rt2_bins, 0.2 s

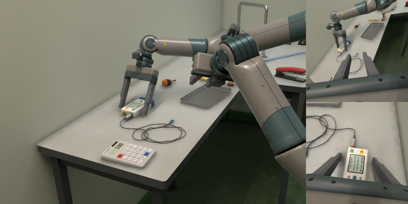R 783 -433 822, 33 38 -86, 76 -65 0, 104. L 586 -136 1020, 11 -84 -54, -97 3 -25, 40. Camera 815 773 1354, -8 -92 -39, -99 11 -5

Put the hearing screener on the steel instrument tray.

0 128 128 127 128 128 128 127 128 128 128 128 128 128 175
